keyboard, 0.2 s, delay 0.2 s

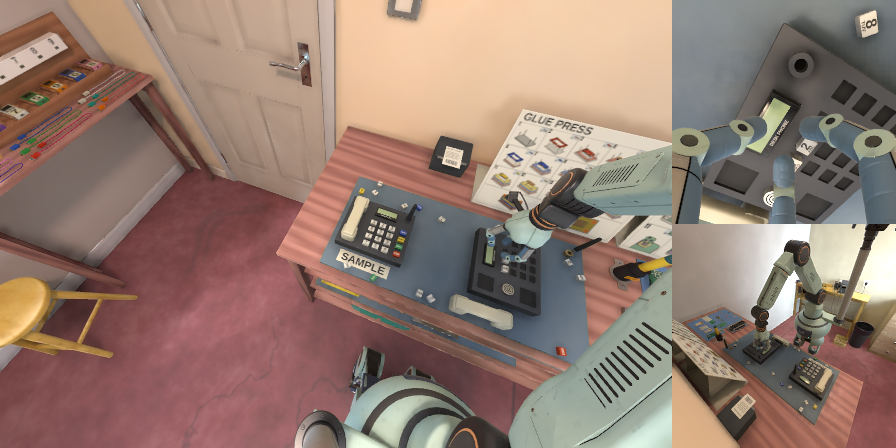R 462 620 271, 0 100 0, 92 0 -38, 30, tips 0 -24 147, 20 11 147, -20 12 146. Base. Camera 1508, 0 88 48, 100 0 0

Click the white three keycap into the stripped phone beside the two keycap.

> a42 w38 z3
